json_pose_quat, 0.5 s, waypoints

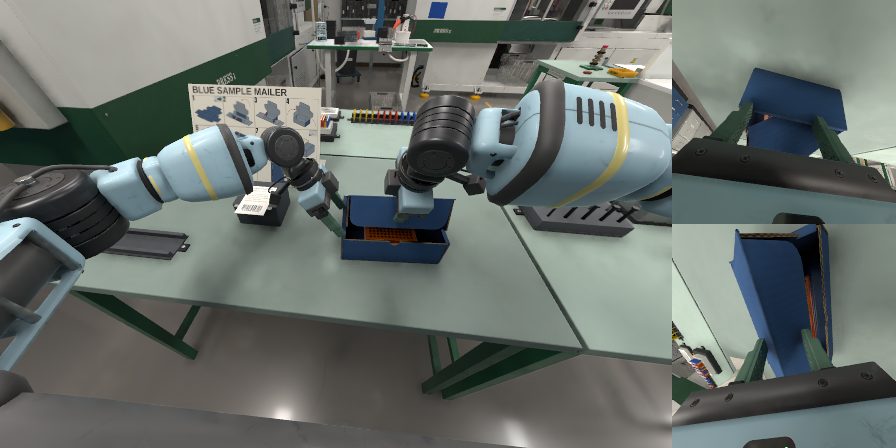R 558 -94 151, 44 1 -90, -90 -2 -44, 48. L 575 30 89, 2 -53 -85, 100 5 -1, 84. Base. Head 5 46. Camera 191 7 462, 69 6 -72, 9 -100 0
{"right": {"position": [0.558, -0.094, 0.151], "rotation": [0.161, -0.697, 0.680, -0.157], "gripper": 0.048}, "left": {"position": [0.575, 0.030, 0.089], "rotation": [0.197, 0.663, 0.696, -0.195], "gripper": 0.084}, "base": [0.000, 0.000, 0.000], "head": [0.086, 0.803]}

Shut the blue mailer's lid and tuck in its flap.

{"right": {"position": [0.548, -0.097, 0.122], "rotation": [0.153, -0.700, 0.682, -0.148], "gripper": 0.042}, "left": {"position": [0.576, 0.029, 0.068], "rotation": [0.190, 0.665, 0.699, -0.183]}}
